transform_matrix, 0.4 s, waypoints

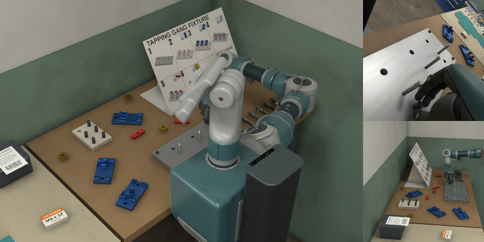R 450 -392 40, 3 8 -100, -25 96 8, 10, tips 15 35 124, 23 61 125, 7 58 125, -10 42 60, -22 40 54. Base. Camera -507 643 1159, 57 -53 -62, -68 -73 0
matrix: -0.967 -0.254 0.025 0.450 -0.251 0.964 0.085 -0.392 -0.046 0.076 -0.996 0.040; gripper: 0.010; thumb: 0.015 0.035 0.124; index: 0.023 0.061 0.125; middle: 0.007 0.058 0.125; ring: -0.010 0.042 0.060; little: -0.022 0.040 0.054
base: 0.000 0.000 0.000

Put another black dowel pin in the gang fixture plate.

matrix: -0.990 -0.138 0.035 0.477 -0.135 0.987 0.083 -0.364 -0.046 0.077 -0.996 0.078; gripper: 0.024; thumb: 0.015 0.028 0.124; index: 0.023 0.067 0.125; middle: 0.007 0.066 0.125; ring: -0.010 0.039 0.064; little: -0.022 0.040 0.057
